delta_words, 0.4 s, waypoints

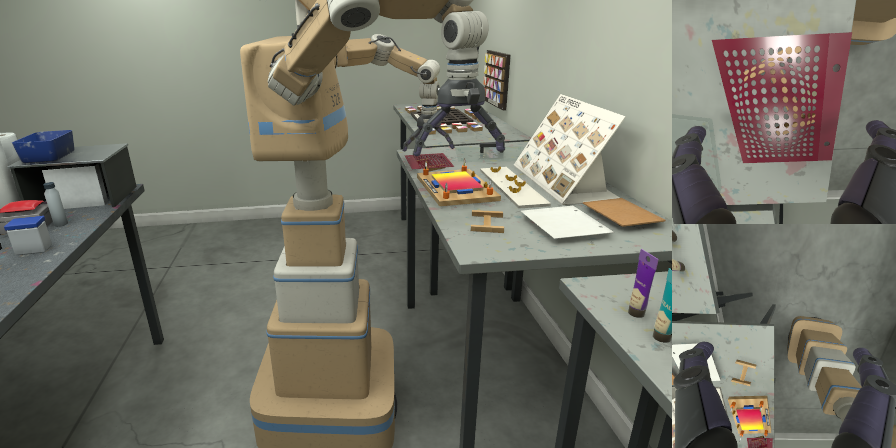R 240 282 996, -1 100 0, -100 -1 -2, 126, tips 0 -87 138, 0 87 138. L 340 530 1909, 0 100 0, -100 0 -1, 126, tips 0 96 131, 0 -94 133. Base. Camera 1412, -2 40 92, 100 6 0

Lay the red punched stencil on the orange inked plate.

R right 0t500499500i500500500 L left 1 down 38 away 1 tipaway 0t500500500i500499499 B500500500
